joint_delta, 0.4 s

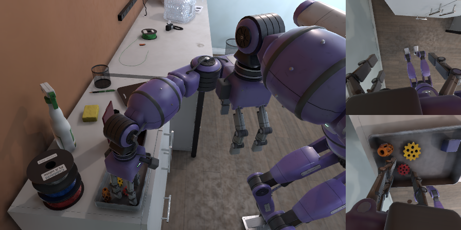R joints 123 24 -82 39 -85 85 -104, 751 62 31, -1 0 -100, -56 -83 0, 51. L joints 143 76 -76 117 -61 98 -105, 476 107 279, 0 0 -100, 0 -100 0, 128. Torso joints 316. Camera 719 506 688, -16 -75 -64, -98 18 3

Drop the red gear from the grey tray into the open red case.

R499499500500499499501479
